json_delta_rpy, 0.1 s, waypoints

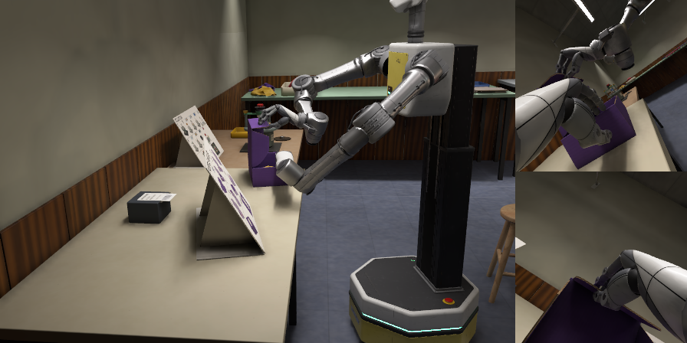R 677 16 1025, 90 0 -44, 44 -1 90, 0, tips 17 42 134, 26 58 137, 7 59 136, -12 57 133. L 600 113 852, 0 -73 -68, 0 68 -73, 40, tips 14 -23 134, 25 -79 136, 7 -79 136, -11 -79 131. Base. Camera 846 1962 1385, -7 -96 -28, -100 8 -3

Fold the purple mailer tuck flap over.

{"right": {"position": {"x": 3.2, "y": -0.6, "z": 5.1}, "rotation": {"roll": -0.2, "pitch": 10.8, "yaw": 0.0}, "thumb": {"thumb_x": 1.5, "thumb_y": 17.7, "thumb_z": -7.1}, "index": {"index_x": -4.0, "index_y": -13.4, "index_z": -5.7}, "middle": {"middle_x": -0.9, "middle_y": -8.9, "middle_z": -3.9}, "ring": {"ring_x": 0.4, "ring_y": -5.4, "ring_z": -1.8}}, "left": {"position": {"x": -0.6, "y": 0.6, "z": -8.0}, "rotation": {"roll": 1.4, "pitch": 0.4, "yaw": 0.8}, "grip": 0.24, "thumb": {"thumb_x": -0.1, "thumb_y": -0.1, "thumb_z": 0.0}, "index": {"index_x": 0.0, "index_y": 0.6, "index_z": -0.7}, "middle": {"middle_x": -0.3, "middle_y": 19.1, "middle_z": -5.2}, "ring": {"ring_x": 0.0, "ring_y": 0.1, "ring_z": 0.0}}, "base": {"forward": -0.2, "left": -0.3, "turn_left": 0.0}}
